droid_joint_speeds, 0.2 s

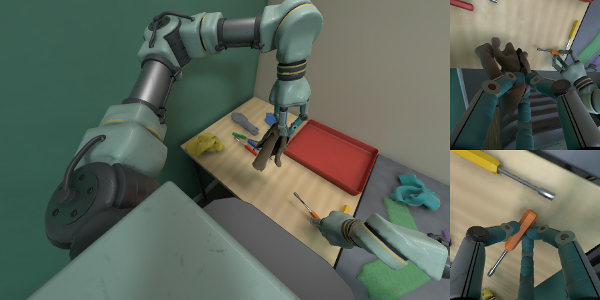R joints 84 38 -114 135 -158 83 95, 396 -122 39, 31 15 -94, -93 23 -27, 9, tips 0 -17 146, 5 9 143, -7 9 144. L joints 107 40 -88 109 -99 100 -14, 448 117 295, -2 -26 -96, 59 -78 20, 1, tips 0 9 148, 8 -4 148, -7 -5 148. Torso joints 369. Base. Camera 85 49 598, 49 41 -77, 64 -77 0

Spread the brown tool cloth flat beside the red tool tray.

[0.00, 0.00, 0.00, 0.00, 0.00, 0.00, 0.00, 1.00, 0.000, 0.000, 0.000, 0.000, 0.000, 0.000, 0.000, 0.000, 0.000, 0.00, 0.00, 0.00, 0.00, 0.00, 0.00, 0.00, 0.80, 0.000, 0.000, 0.000, 0.000, 0.000, 0.000, 0.000, 0.000, 0.000, 0.000, 0.000, 0.000, 0.00]
